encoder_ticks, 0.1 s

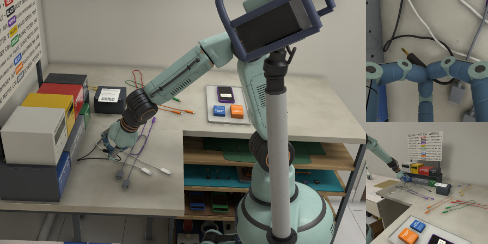R joints -28 3 115 -44 36 -108, 464 150 906, 47 -12 -87, -85 18 -49, 1, tips 0 -8 130, 9 2 133, -8 2 133. Torso joints 114. Base. Camera -55 1137 1683, 24 -83 -51, -95 -31 6
1727,2082,3357,1544,2459,817,1,0,-8,130,9,2,133,-8,2,133,114,0,0,2048

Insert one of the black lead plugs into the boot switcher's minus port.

1663,2066,3423,1395,2388,847,0,0,-2,126,-6,-3,122,7,-4,122,114,0,0,2048
